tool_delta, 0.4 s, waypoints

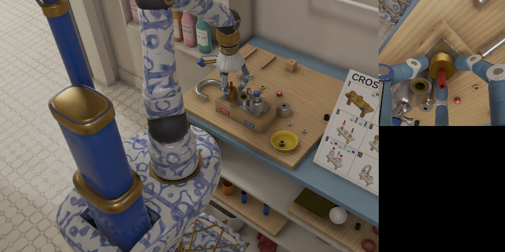R 43 936 1115, 1 100 1, 46 -1 89, 41, tips 0 -29 147, 25 14 147, -25 14 147. Base. Camera 1799, -7 70 71, 99 10 0

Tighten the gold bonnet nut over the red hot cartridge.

R500500500500500397499t500501500i500500500m500500500 B500500499
